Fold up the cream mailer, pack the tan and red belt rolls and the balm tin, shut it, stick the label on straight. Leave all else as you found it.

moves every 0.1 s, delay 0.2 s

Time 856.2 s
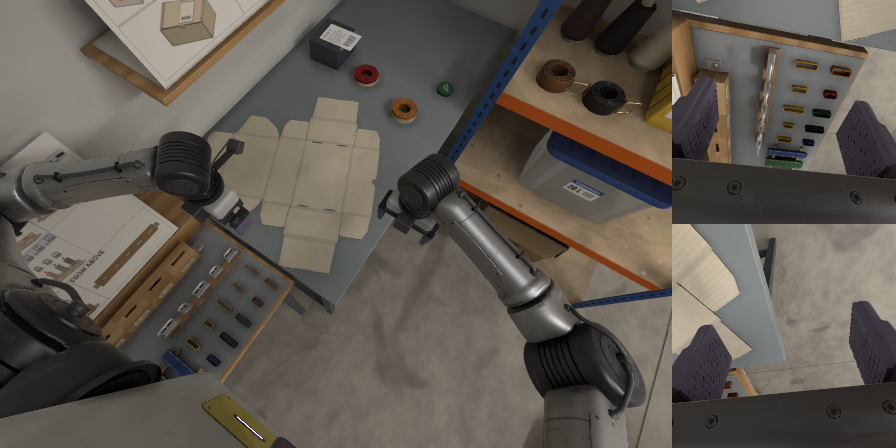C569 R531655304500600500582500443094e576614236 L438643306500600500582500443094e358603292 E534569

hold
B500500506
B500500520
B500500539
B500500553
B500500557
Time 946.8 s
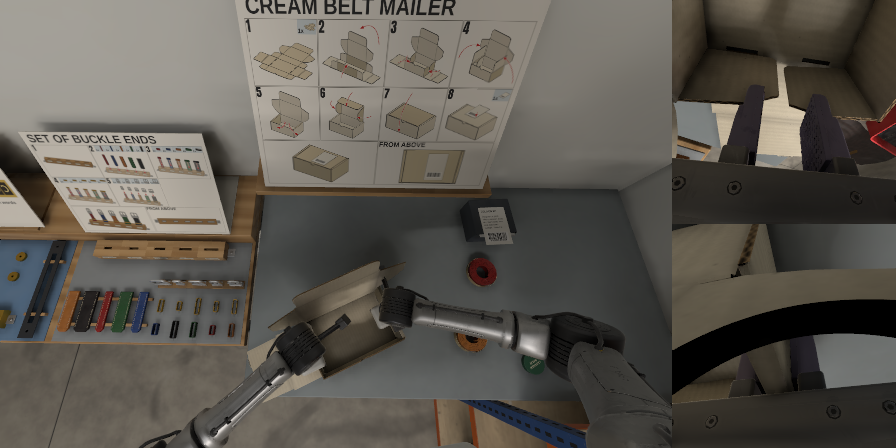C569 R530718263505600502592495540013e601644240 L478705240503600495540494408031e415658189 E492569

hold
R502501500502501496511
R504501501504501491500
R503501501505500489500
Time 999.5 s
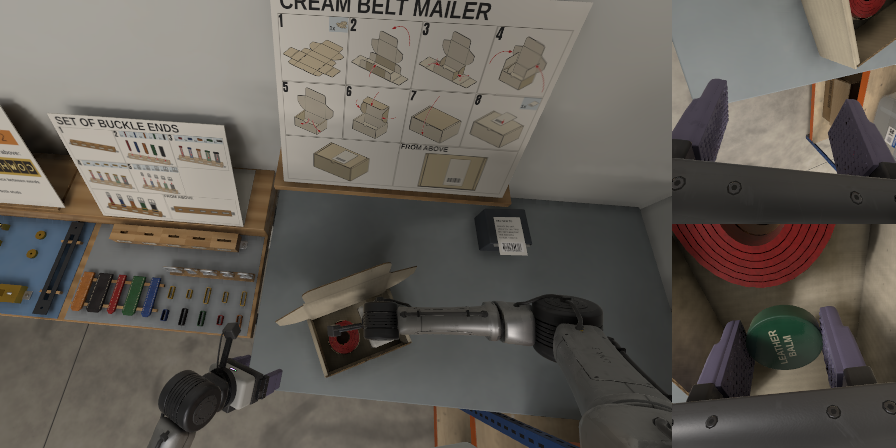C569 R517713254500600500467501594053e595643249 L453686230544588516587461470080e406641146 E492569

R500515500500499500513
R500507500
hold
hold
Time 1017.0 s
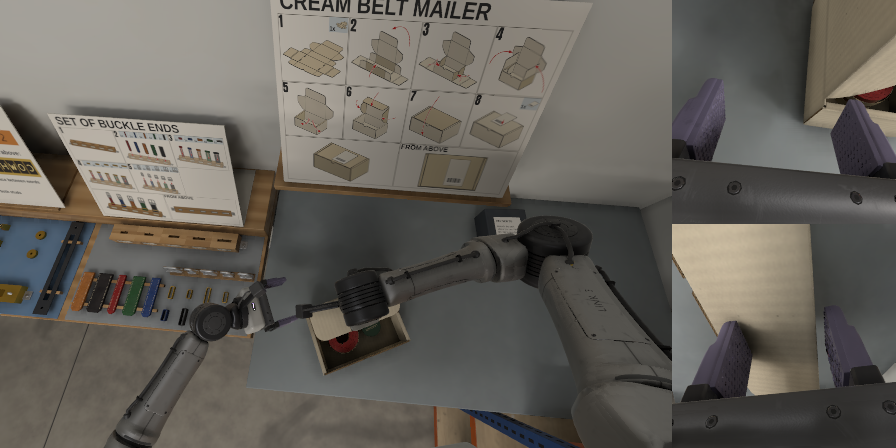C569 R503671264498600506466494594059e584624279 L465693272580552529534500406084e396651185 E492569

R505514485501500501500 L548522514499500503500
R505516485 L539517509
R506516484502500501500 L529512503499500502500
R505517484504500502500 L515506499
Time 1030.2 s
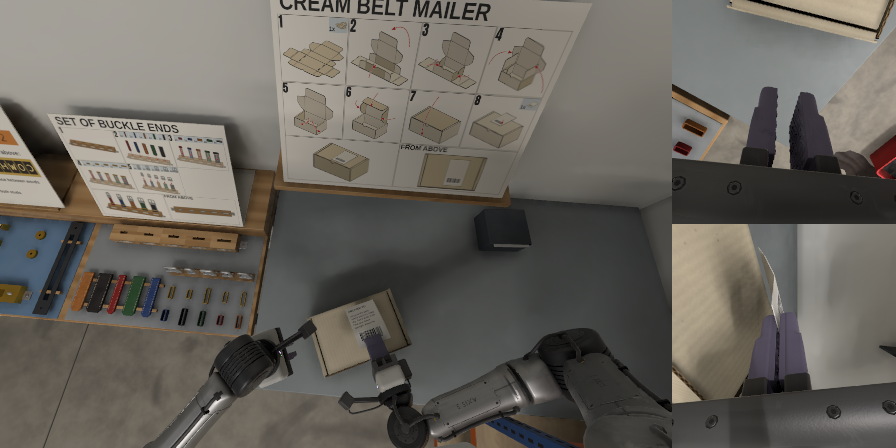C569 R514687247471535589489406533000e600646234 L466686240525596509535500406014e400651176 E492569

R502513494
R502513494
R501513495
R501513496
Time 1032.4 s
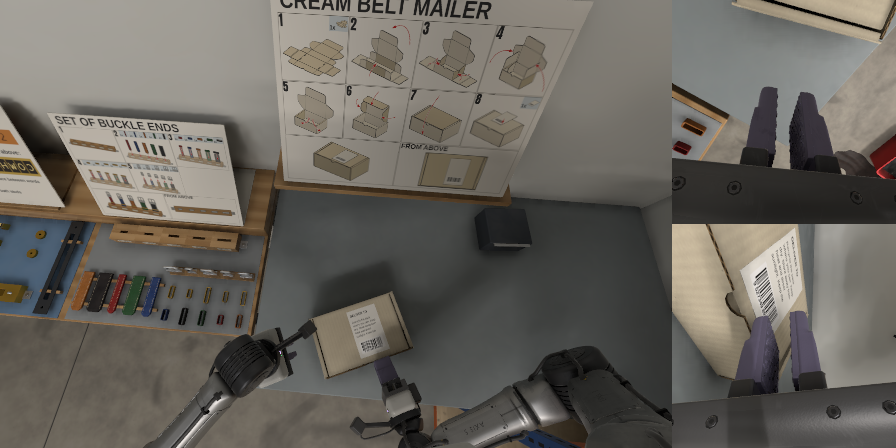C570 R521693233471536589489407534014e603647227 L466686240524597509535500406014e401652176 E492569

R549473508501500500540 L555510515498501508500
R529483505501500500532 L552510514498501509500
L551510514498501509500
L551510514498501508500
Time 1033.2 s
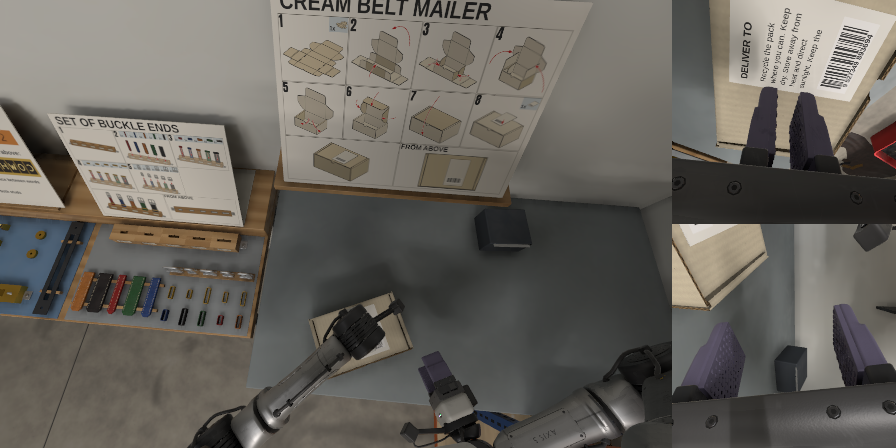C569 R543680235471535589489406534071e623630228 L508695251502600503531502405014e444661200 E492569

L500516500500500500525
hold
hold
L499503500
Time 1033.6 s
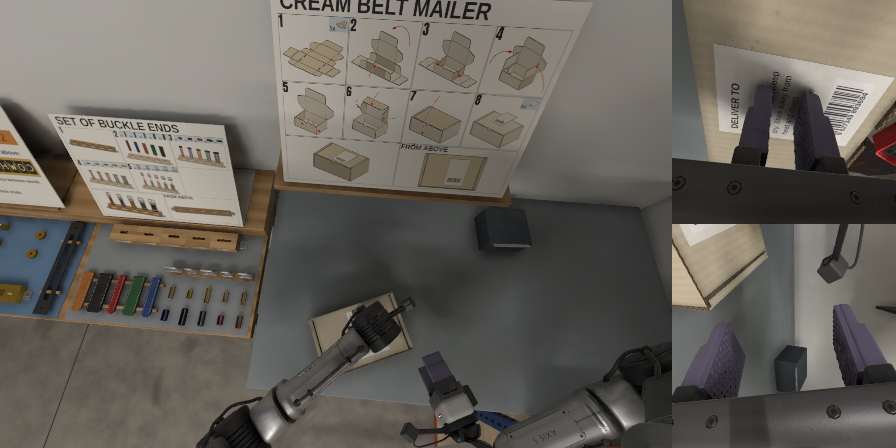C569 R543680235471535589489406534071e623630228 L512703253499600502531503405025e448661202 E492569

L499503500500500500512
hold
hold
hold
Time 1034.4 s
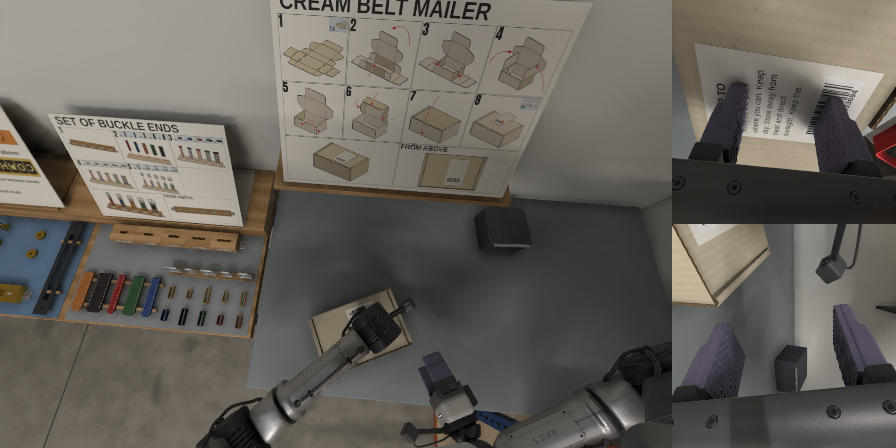C569 R543680235471535589489406534071e623630228 L513703252499600503531503405059e448661202 E492569

L499503501500500500513
hold
L499503500499500500500
hold
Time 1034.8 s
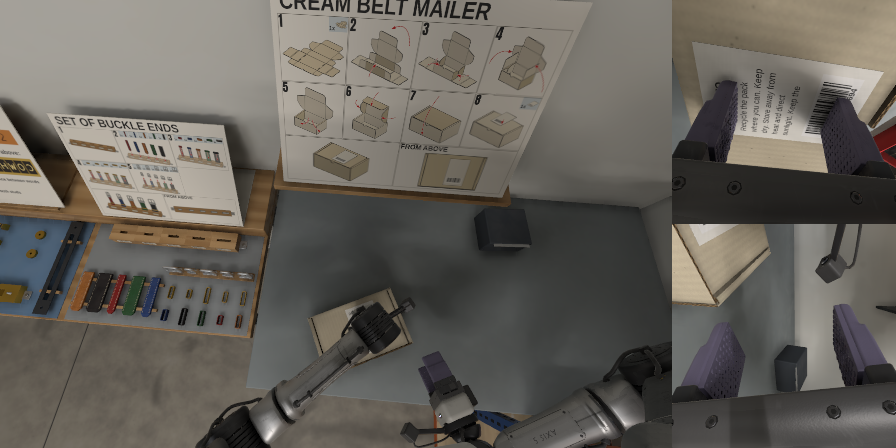C569 R543680235471535589489406534071e623630228 L512703253499600503531503405071e448661202 E492569

hold
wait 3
R500500500500500500524 L489489496498500498518
L478477492498500496500
L463474488500500495500
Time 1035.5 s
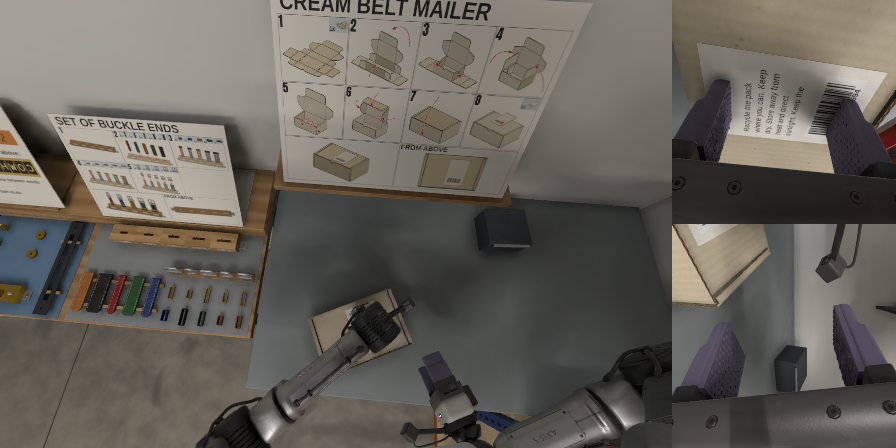C569 R543680235471535589489406534071e623630228 L512703253499600503531503405076e448661202 E492569

L454481485501500493500
L449484482502500492500e450497468
L448485482502500492500e448493466
L448485482503500493500e446488467
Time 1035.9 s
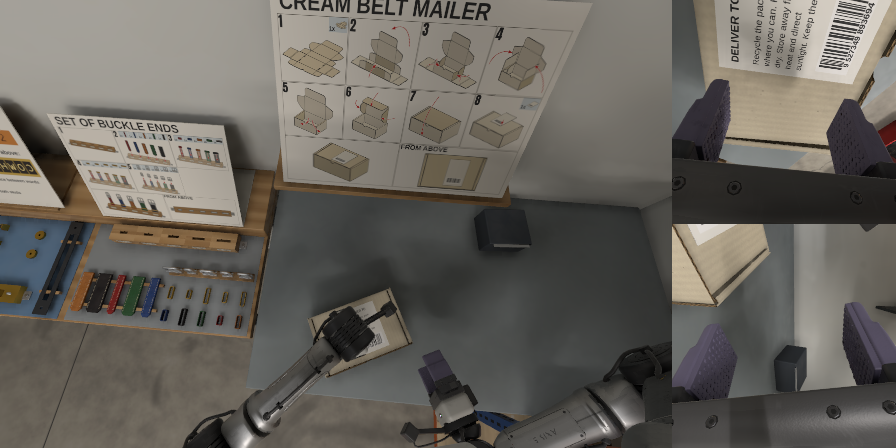C569 R543680235471535589489406534089e623630228 L499694249506600502531500405081e435662195 E492569

L448485483503500493500e444483468
L448484482502500492500e444477469
L452485483502500492500e446474471
L469491489e465481482
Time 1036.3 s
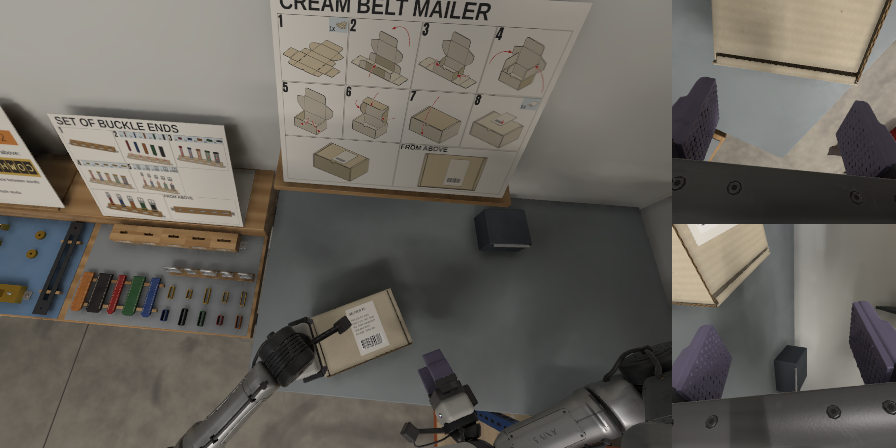C569 R543680235471535589489406534094e623630228 L474687241519598507531500405094e406654178 E492569

L489497496e487492493
Le499499499
hold
hold
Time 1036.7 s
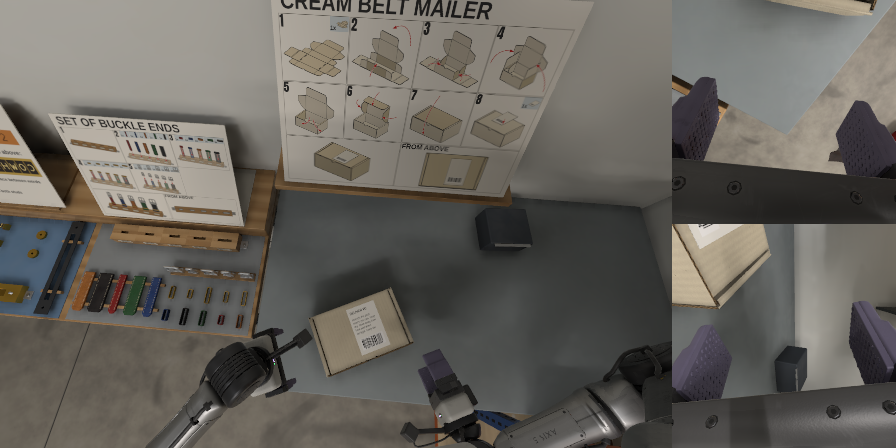C569 R543680235471535589489406534094e623630228 L463683237524597508531500405094e397649174 E492569

hold
hold
hold
hold
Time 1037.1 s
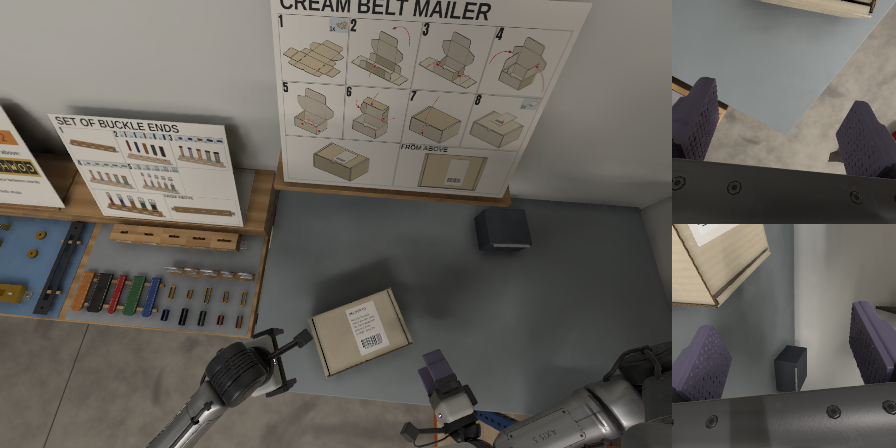C569 R543680235471535589489406534094e623630228 L464683237524597508531500405094e398650174 E492569

hold
hold
hold
hold
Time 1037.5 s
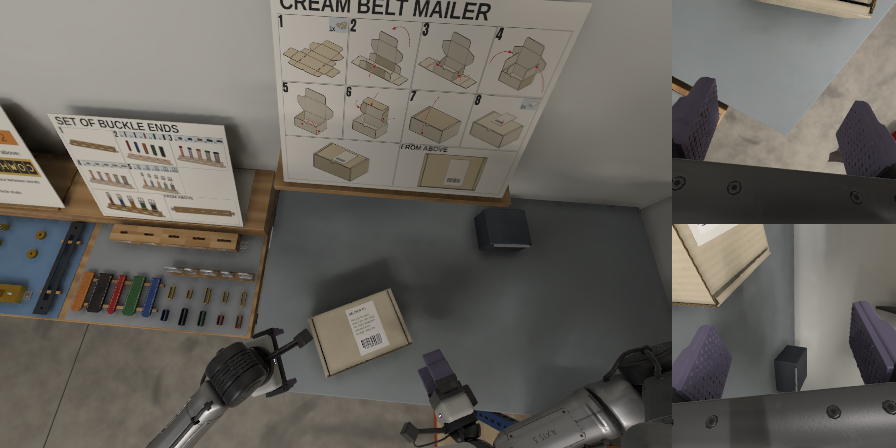C569 R543680235471535589489406534094e623630228 L464683237524597508531500405094e398650174 E492569

hold
hold
hold
hold
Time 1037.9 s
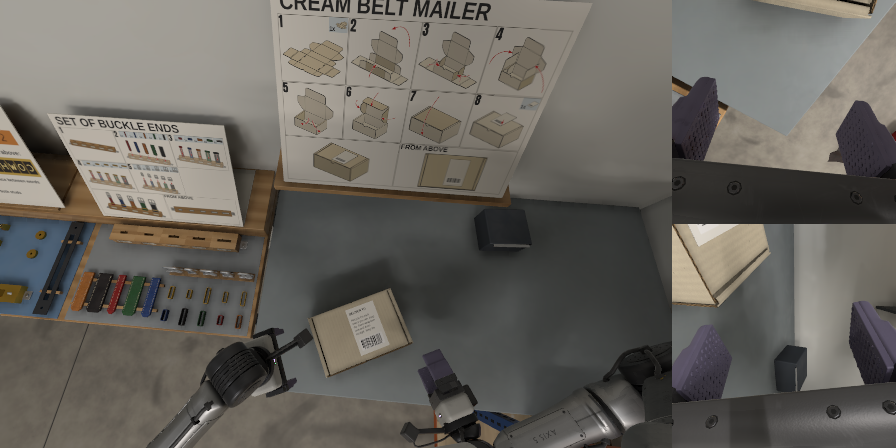C569 R543680235471535589489406534094e623630228 L464683237524597508531500405094e398650174 E492569

done
